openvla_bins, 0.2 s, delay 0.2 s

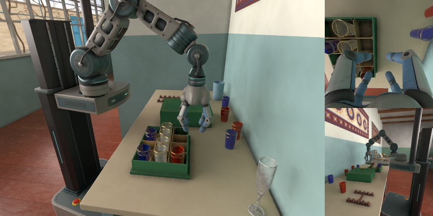R 123 63 699, 1 92 38, 59 30 -75, 62, tips 0 -40 158, 40 0 157, 0 40 157, -41 0 157. Base. Camera 481, -2 -92 -39

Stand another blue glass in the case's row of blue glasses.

163 127 140 128 128 128 99 128 128 128 128 128 128 128 128 128 128 128 128 128 128 128
